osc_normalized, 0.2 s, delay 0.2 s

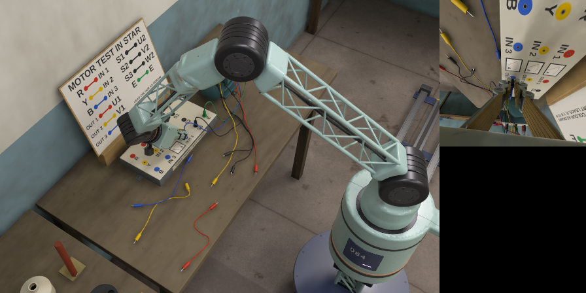R 144 -749 888, -65 -2 -76, 1 -100 2, 10. Base. Camera 1029 17 2281, -51 -35 -78, -55 83 -1

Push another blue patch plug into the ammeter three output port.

[0.000, -0.002, -0.056, 0.000, 0.000, 0.000, 1.00, 0.000, 0.000, 0.000]
